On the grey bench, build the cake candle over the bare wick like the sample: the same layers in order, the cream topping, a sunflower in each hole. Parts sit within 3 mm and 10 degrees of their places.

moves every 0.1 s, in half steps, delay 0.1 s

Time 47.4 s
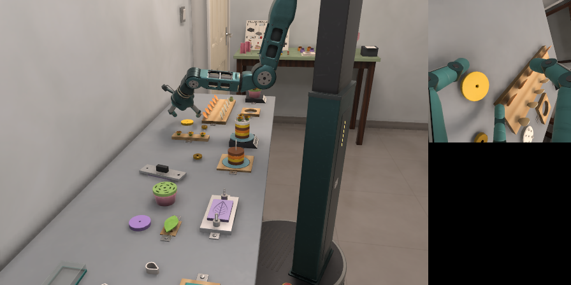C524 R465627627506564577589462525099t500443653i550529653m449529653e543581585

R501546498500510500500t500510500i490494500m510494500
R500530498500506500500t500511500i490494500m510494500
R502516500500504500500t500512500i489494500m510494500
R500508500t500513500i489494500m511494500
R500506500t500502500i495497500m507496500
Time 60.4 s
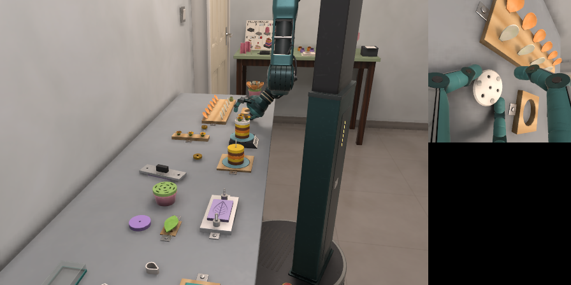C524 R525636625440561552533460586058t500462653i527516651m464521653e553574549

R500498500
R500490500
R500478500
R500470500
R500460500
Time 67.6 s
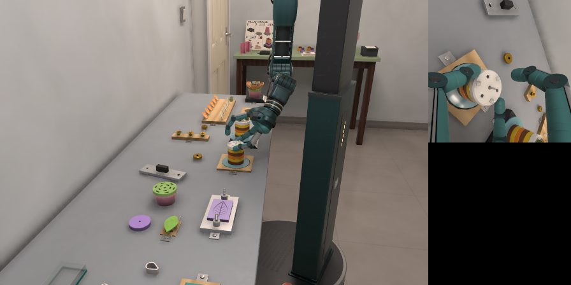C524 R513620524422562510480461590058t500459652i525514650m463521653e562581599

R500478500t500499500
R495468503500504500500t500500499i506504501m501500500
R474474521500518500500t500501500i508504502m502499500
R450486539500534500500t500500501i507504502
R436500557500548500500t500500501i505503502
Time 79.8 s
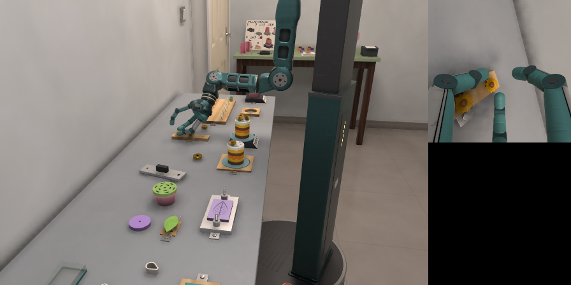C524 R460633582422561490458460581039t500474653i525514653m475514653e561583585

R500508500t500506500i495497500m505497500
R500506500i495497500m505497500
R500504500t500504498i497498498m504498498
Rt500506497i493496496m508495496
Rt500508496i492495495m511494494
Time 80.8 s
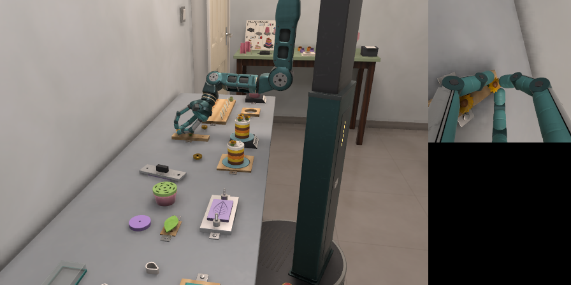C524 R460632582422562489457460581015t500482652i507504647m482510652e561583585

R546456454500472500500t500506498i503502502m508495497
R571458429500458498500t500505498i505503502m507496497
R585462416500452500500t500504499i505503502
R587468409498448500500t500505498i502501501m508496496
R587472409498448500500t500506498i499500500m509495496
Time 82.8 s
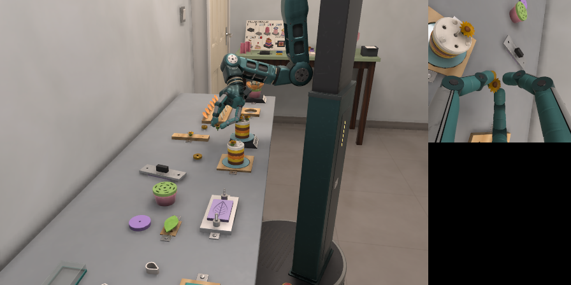C524 R499611541452562438413461528020t500481652i512507650m482511653e577579586

R500452500e498458500
R500462500e500458500
R500478500e500466500
hold
hold
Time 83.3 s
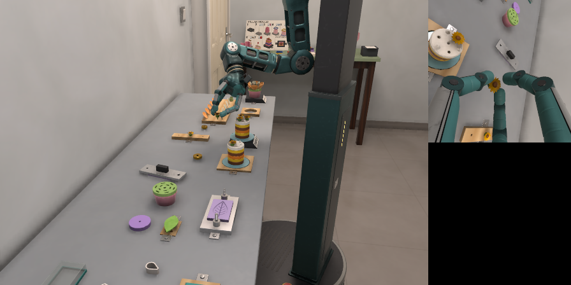C524 R499601541452562438413461528020t500481652i512507650m482511653e577568586

hold
hold
hold
R510504489500494500500m507497497
R523512476500488500500
R541524457500478500500
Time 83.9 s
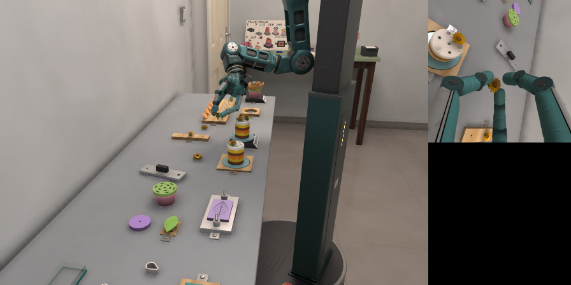C524 R500601540453562437412461527020t500481652i512507650m482511653e577567586

R554534444500470500500
R556534443500468500500m507497497
R551530448500472500500t500505498i498499499m508497496
R537522464500480498500t500506498i497498499m509496496
R521512478500488498500t500507497i496498498m510495495
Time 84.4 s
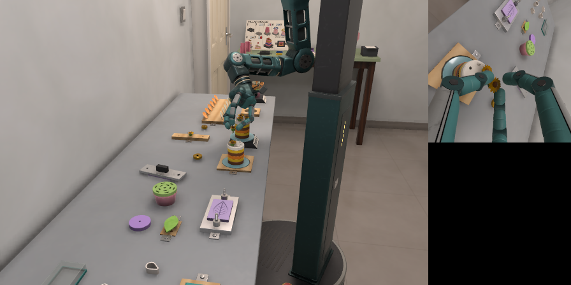C524 R514609527470562427408460505019t500481652i512507650m482510652e577567591

R508504490i499499499m509496496
R501502498500498500500t500504498i503502501m506498498
Rm506498498
Rm506498498
Rm506498498
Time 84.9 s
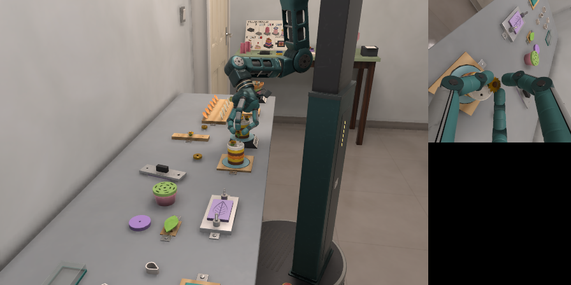C524 R517611524474562426408461499019t500481652i512507650m482510652e576567591

R494502508
R485504516
R482504519
R481506517
R490514511
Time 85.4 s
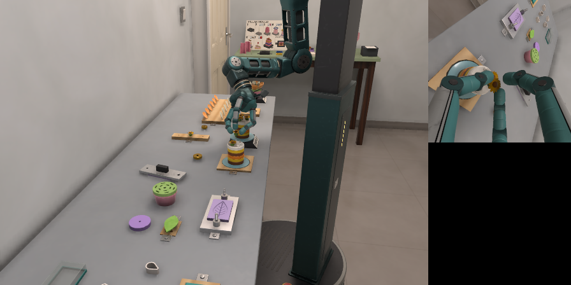C524 R514612526474562426408461500020t500481652i513507650m482511652e575568590

R497522503
R500520500
R500516500
R500514500
R500510500
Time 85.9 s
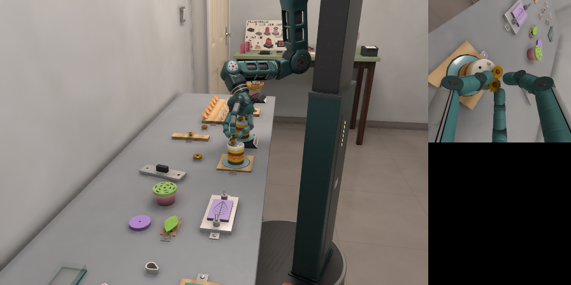C524 R513616528474562426408461499020t500481652i513507650m482511652e574568589

R500510500
R500510500i499500500m507497497
R500508500t500505498i498499499m508497497
Rt500503499i499500500m504498498
Rt500504499
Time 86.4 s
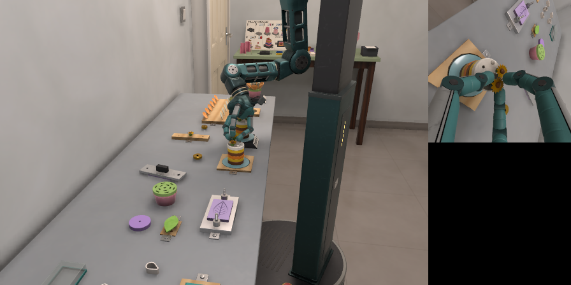C524 R513619528474562426408461499017t500482652i512507650m484509652e574568589

hold
R500498500
R500490500m505497498
R500480500500502500500
R495472503501506498500i499499500
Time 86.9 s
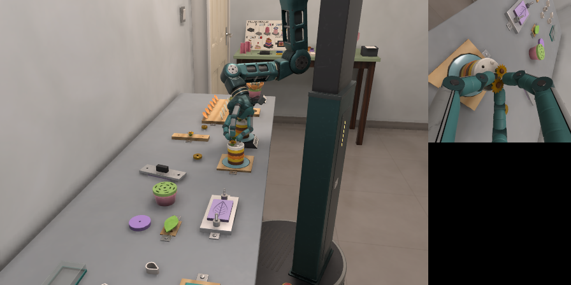C524 R513618528474562426408461499017t500483652i512507650m483510652e574568589

R486470510506510492500t500504498i499499499
R470484520512520483500
R455502527519530475500m506497497
R446514532522536472500t500504498
R442522533523540470500m507496497
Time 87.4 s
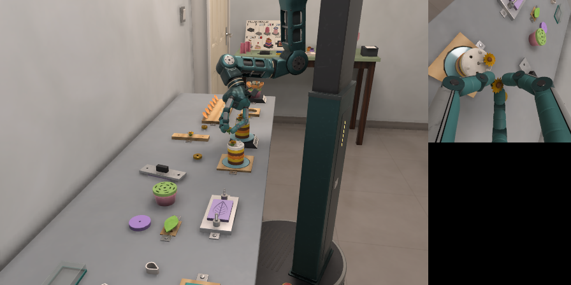C524 R507614532471571436405471511016t500483652i511506649m483510652e570568587

R443526535525540467500t500505498i499499499
R443526536525540467500
R443526536525540469500
R441528535525540469500i499499500
R441530535525540469500t500506498m507496497
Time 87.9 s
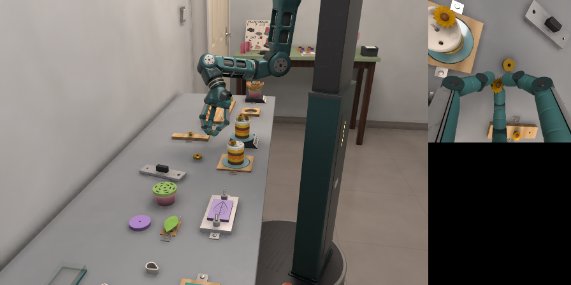C524 R491621542477591465410493542016t500483652i511506649m484509652e553569583

R441532535524540470500
R443532535524538470500t500507497i498499499m508495496
R444530532524536472500i496498498m510494495
R453526528521532476500
R462522524516526480500t500507497
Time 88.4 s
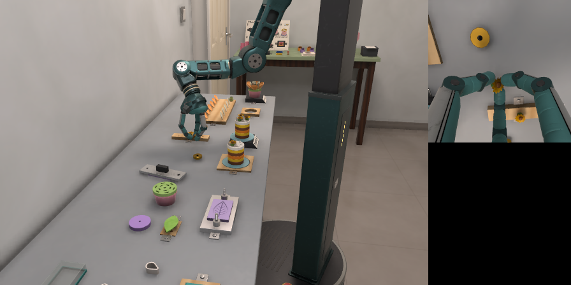C524 R476630552498600492431504572015t500484652i510506649m484509652e529563580

R475514516511518487500i498499499
R486510510506510492500
R495518505
R499524502
R502524500
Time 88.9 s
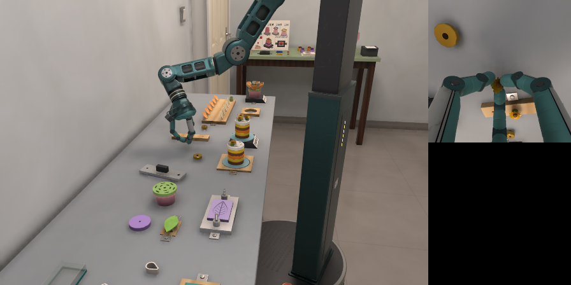C524 R470635557509600501443505582014t500484652i509505648m484509652e516557579

R500518500
R500514500
R500510500
R500506500
Rm509494496
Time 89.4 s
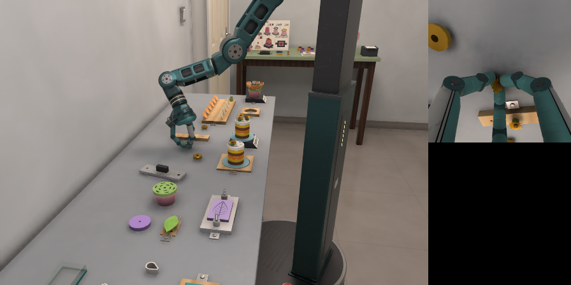C524 R470639557509600501442505582014t500484652i509505648m484509652e514555579

hold
hold
R500498500t500504498i499500500m504497498
Rt500499500m500500499
Ri501501500m499500500
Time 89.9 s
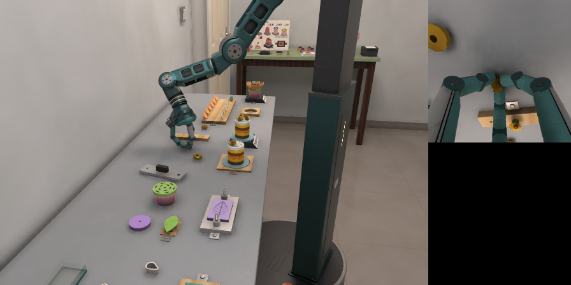C524 R470640557509600501442505582014t500483652i509505649m484509652e514555579

Rt500499500i502501500m499501500
Rt500498500i503502500m498501500
Rt500497500m498501500
Rt500493500i508505502m495503500
Ri509505503
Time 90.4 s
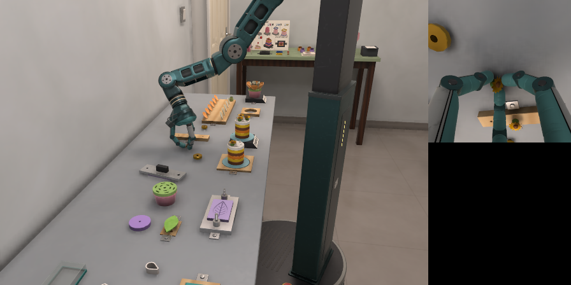C524 R470640557509600501442505582020t500480652i511507649m481511652e514555579

Ri509505503m497502500
hold
R500498500500508502500t500496500i506503501m497502500
R496498501501520504500
R496498501501526506500
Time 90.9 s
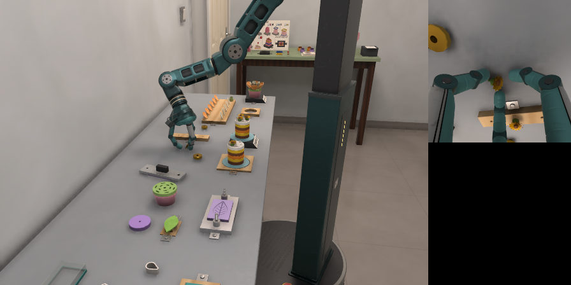C524 R469639557508600501444504583036t500473652i522513652m477513652e515556579

R494500499500528508500
R496502501499524506500
hold
R498500500
Ri501500500
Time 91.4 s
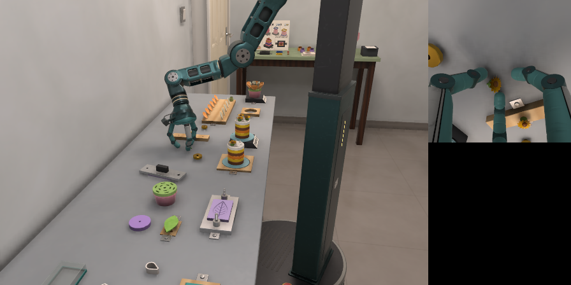C524 R468639557504600500462502593042t500471652i525514652m474515652e521559580

hold
Rt500505500i496497500m504498500
R500500500t500510500i490494500m509495500
Rt500511500i490494500m510495500
R498500500t500502500i499499500m502499500
